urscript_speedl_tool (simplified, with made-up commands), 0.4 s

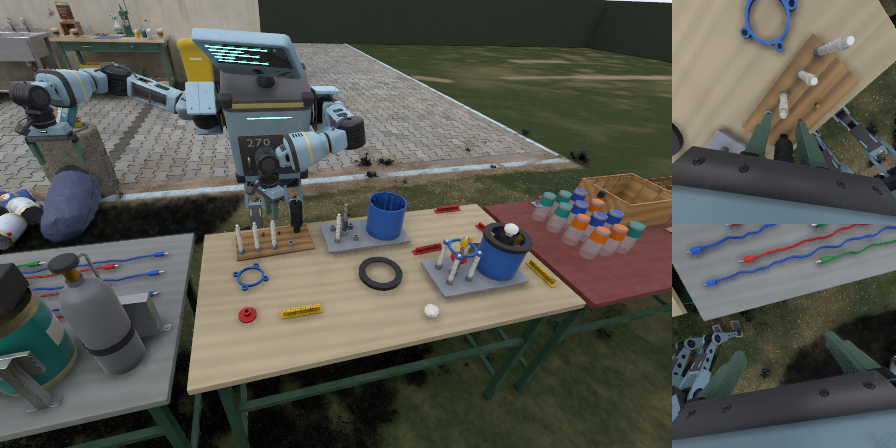R -915 504 996, 0 100 0, -97 0 -23, 110. L -204 657 941, 0 100 0, -68 0 74, 34. Base. Camera 833, 3 59 80, 100 -4 0

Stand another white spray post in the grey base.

right: speedl(in_tool([0.000, 0.000, 0.000, 0.00, 0.00, 0.00]), a=5)
right: rq_move(0)
left: speedl(in_tool([0.004, -0.004, 0.069, 0.00, 0.00, 0.00]), a=5)
left: rq_move(176)
set_base([0.000, 0.000, 0.000])
